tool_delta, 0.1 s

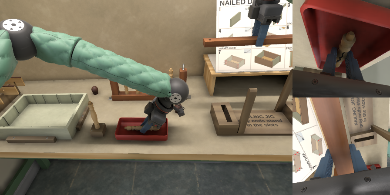R 366 261 653, 0 100 1, -7 1 -100, 33. L -49 537 538, -57 82 5, -8 0 -100, 19. Camera 1360, -4 59 81, 100 7 0

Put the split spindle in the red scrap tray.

R500500499500500500487 L501500502500500500519
